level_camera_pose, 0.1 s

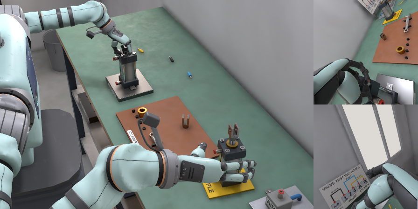R 112 575 566, 56 39 73, 80 -4 -59, 81, tips 13 -10 103, 18 89 104, 3 90 105. L -153 902 1433, 1 100 0, -98 1 20, 0, tips 8 -29 91, 20 -46 91, 6 -38 58. Base. Camera 1066, -2 62 78, 100 3 0
R528644392556539573580496441081t500500500i500500500m500500500 L462725608501600500402501520000t500500500i500500500m500500500 B500500500

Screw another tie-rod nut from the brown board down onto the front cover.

L462725608501600500402501520005t498502500i504496500m500500499
